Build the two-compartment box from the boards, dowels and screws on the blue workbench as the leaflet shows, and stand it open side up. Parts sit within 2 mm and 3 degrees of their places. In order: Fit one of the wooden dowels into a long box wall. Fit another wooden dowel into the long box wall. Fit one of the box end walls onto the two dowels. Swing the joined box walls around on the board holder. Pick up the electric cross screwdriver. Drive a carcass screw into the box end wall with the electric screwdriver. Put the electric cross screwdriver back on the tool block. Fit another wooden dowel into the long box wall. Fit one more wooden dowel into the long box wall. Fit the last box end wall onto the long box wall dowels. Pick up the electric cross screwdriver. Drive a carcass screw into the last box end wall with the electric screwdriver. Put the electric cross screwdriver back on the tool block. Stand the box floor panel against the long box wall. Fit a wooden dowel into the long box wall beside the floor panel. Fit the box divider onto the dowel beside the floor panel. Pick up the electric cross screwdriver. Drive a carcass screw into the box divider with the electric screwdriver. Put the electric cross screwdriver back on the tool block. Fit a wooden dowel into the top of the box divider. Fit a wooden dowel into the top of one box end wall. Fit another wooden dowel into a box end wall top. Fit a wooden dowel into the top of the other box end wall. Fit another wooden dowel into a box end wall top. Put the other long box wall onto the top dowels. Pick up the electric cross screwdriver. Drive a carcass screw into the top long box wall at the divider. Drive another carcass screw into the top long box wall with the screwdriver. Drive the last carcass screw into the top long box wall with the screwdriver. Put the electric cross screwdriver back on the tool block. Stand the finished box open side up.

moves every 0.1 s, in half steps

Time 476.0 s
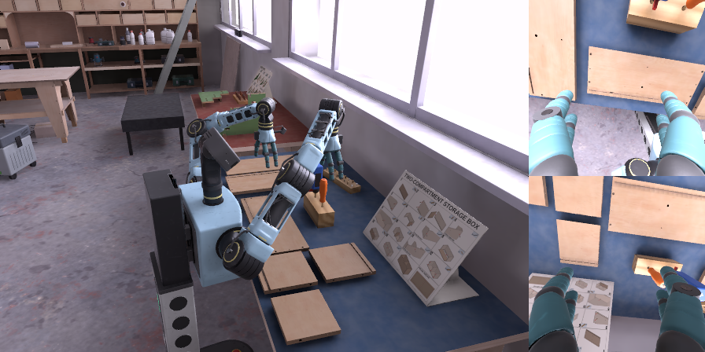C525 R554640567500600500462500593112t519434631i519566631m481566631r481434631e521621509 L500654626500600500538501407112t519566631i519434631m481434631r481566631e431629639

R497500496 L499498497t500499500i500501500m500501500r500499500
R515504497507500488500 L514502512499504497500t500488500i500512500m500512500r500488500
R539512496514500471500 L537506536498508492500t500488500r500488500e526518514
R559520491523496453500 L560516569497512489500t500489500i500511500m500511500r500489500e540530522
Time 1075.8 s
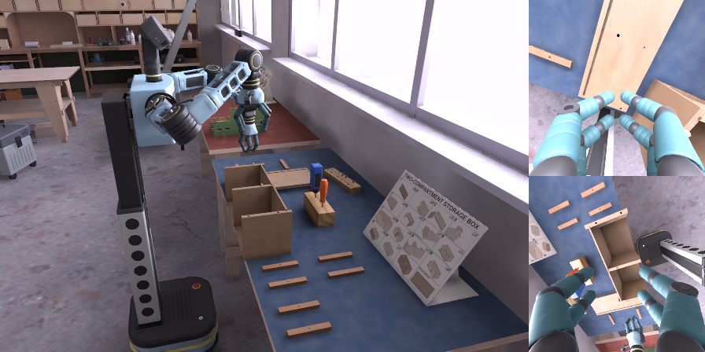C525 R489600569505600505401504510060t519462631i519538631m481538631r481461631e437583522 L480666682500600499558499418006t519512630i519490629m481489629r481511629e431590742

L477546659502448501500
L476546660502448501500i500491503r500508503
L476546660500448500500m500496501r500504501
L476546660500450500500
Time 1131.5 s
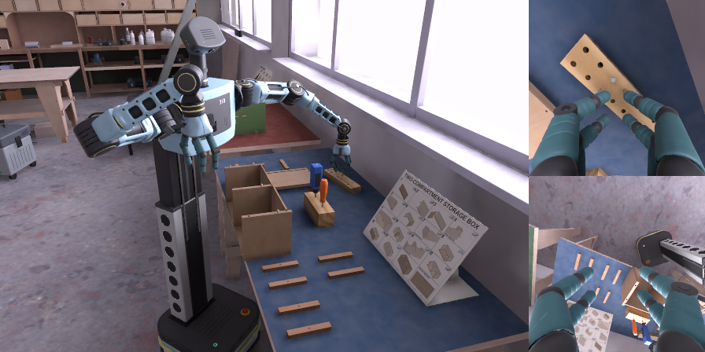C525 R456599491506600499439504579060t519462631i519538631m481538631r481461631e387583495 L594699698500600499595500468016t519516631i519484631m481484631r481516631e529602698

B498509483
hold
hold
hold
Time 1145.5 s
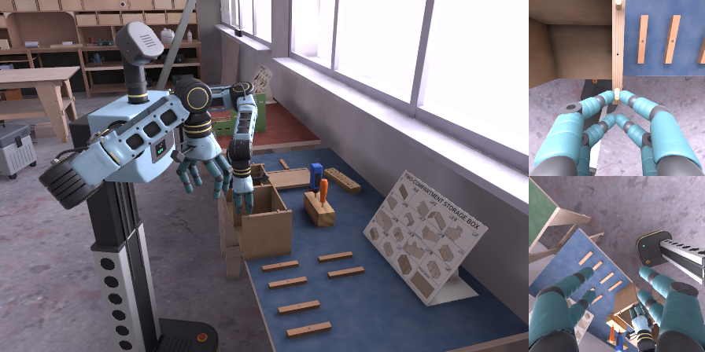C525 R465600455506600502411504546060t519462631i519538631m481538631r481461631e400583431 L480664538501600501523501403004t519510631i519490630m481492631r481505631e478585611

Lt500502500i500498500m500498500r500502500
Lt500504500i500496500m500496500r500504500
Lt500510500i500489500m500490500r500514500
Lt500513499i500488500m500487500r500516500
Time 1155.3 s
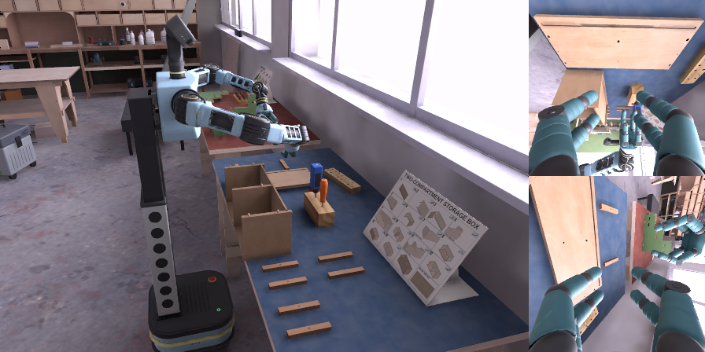C525 R523660669478553582487415552038t519473631i519527631m481527631r481473631e490604568 L501654708515578440597501525050t519533631i519467631m481467631r481532631e425595775

R500622496 L499648497501500498500
R499608497 L499648497
R497592496 L499642497e532556474
R497570496499502497500 L499626497
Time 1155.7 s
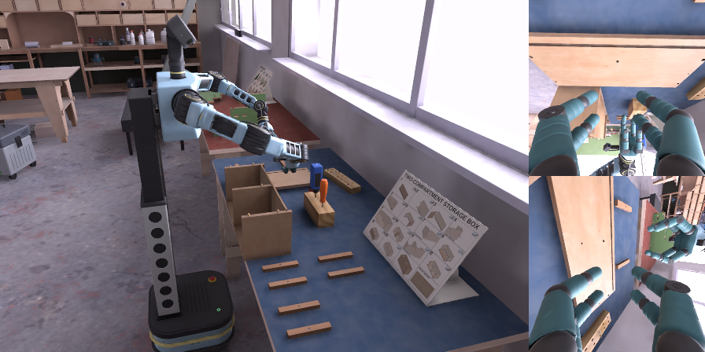C525 R524677669478553582487415552038t519473631i519527631m481527631r481473631e489614573 L502675708515578439597501524050t519533631i519467631m481467631r481532631e430605772

R497552496 L499608497
R498530499 L498584499503500499500
R498514499 L498562499
L498536499
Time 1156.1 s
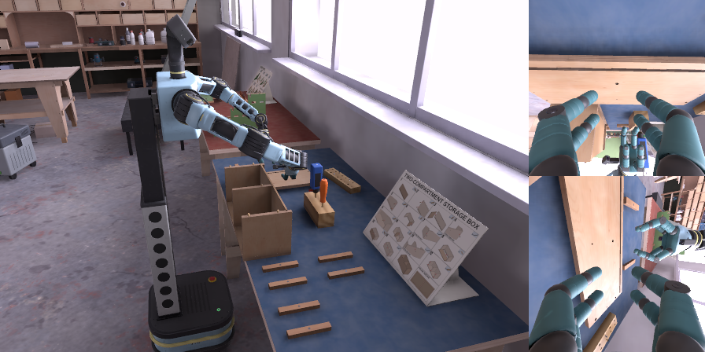C525 R524686668479553582487415552038t519473631i519527631m481527631r481473631e489618575 L502693707514578440597501524050t519533631i519467631m481467631r481532631e433612768

hold
hold
hold
hold
hold
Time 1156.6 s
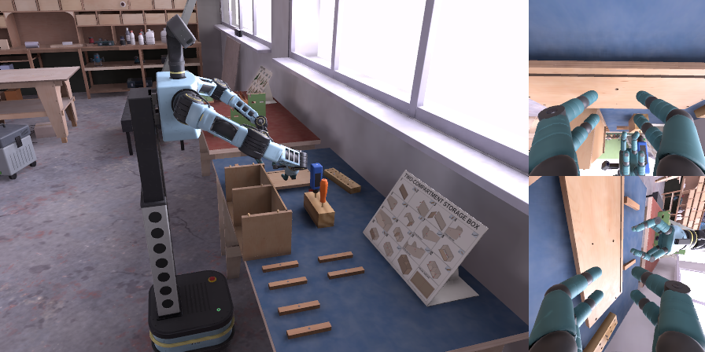C525 R524686668480554582487416552038t519473631i519527631m481527631r481473631e489618575 L502696707515579440597500524050t519533631i519467631m481467631r481532631e433613768

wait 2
R497500501502500501500 L497520501
R499502502 L496538503501500498500
L496546503
R497502501502500501500 L496540503
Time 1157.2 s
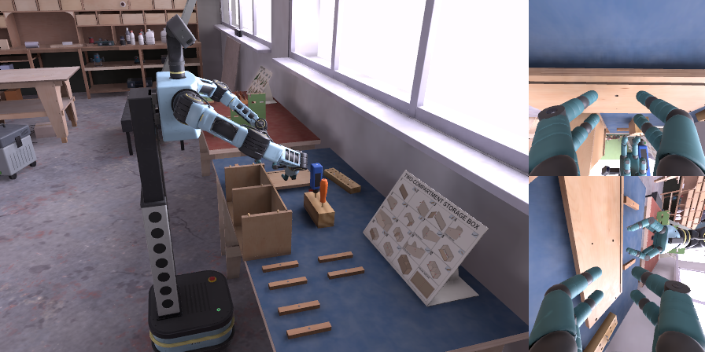C525 R524686669479553582487415551038t519473631i519527631m481527631r481473631e489619576 L502700708515579440597500524050t519533631i519467631m481467631r481532631e434615766

L497530501
L498522499
R498498499 L497518501
L497520501500498500500
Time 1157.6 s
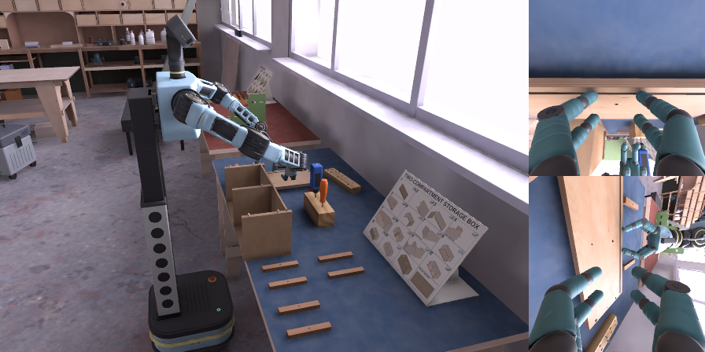C525 R524686669479552583487415551038t519473631i519527631m481527631r481473631e489619576 L502704708515579440597499524050t518533631i519467631m481467631r481532631e434618765

L495522504
L496526507i500500501
L495530509t501500500
L494534511i500500502
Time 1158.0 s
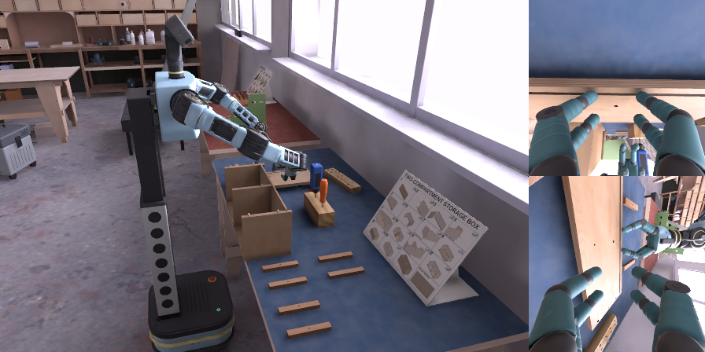C525 R523686668479552583487415551038t519473631i519527631m481527631r481473631e489619576 L502704708516579440597500525050t518533631i519467630m481467631r481532631e435618765

L494534511
L493530508
hold
hold
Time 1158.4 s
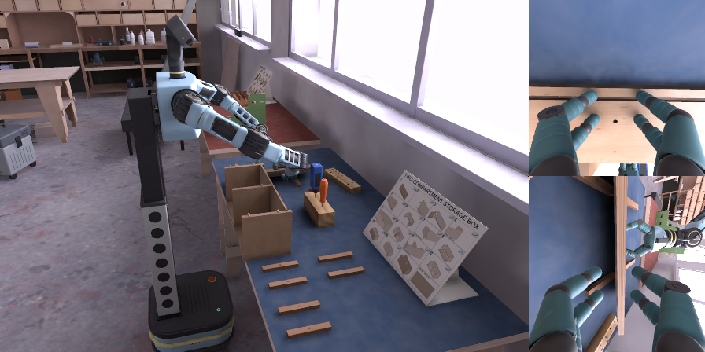C525 R524686669479553582487415551038t519473631i519527631m481527631r481473631e489619576 L502708711515579440597500525050t519533631i519467631m481467631r481532631e434620764

hold
hold
hold
Li500499502
hold
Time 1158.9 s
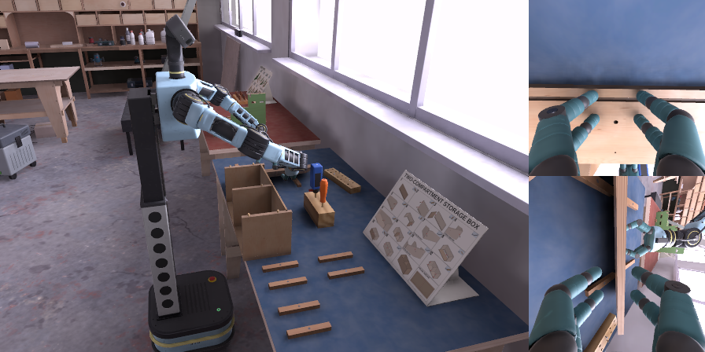C525 R524686669479553582487415551038t519473631i519527631m481527631r481473631e489619576 L502708711515579441597500525050t519533631i519468631m481467631r481532631e434620764

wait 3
R501500498
Li500498501
hold
hold
R494506519496500500500
R489512542492500498500t500501500i500499500m500499500r500501500 Lt500500501
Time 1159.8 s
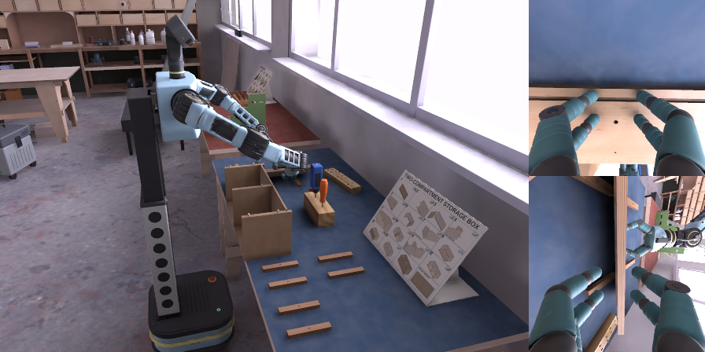C525 R524686669479553582487415551038t519473631i519527631m481527631r481473631e489619577 L502708711515579441597501525050t519533631i519468631m481467631r481532631e434620764

R486518556492500498500t500510497i500485496m500486496r500515496 Li500498501
R486524556t500502500i500498500m500498500r500502500
R486528551496500498500t500513496i500480493m500480493r500520493 Li500498501
R488532548t500497501i500505501m500505501r500495501
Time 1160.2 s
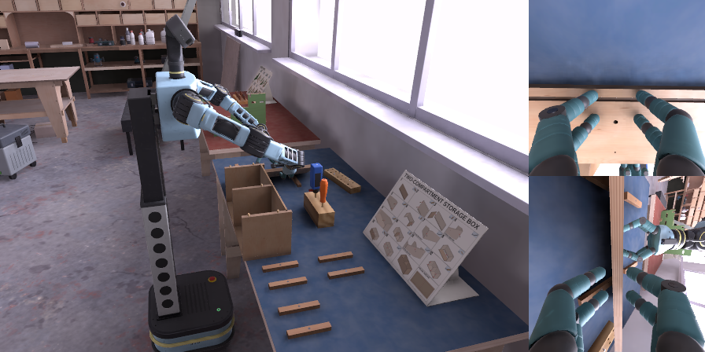C525 R522689677479556580487417554026t519478630i519520630m481521630r481480630e490621584 L502708711515579441597500525050t519533632i519467631m481467631r481532631e434620764

R487532545i500507502m500506502 Li500498501
R487534545i500512503m500512503r500489503
R489532546500502500500t500497501i500506502m500506502
R488532543m500502501r500498501 Lt500501500
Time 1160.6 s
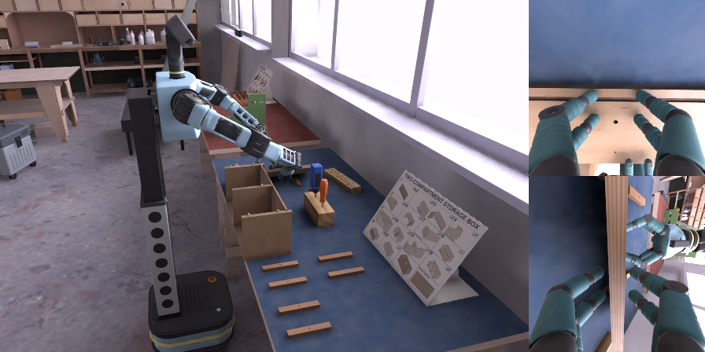C525 R519696686479556580486417555033t519476631i519525631m481525631r481475631e490624592 L502708711515579441597500525050t519533632i519467631m481467631r481532631e434620764

R490528540
R491526534i500499500 Lt499501499
R495518522 Li500497501
L498510492
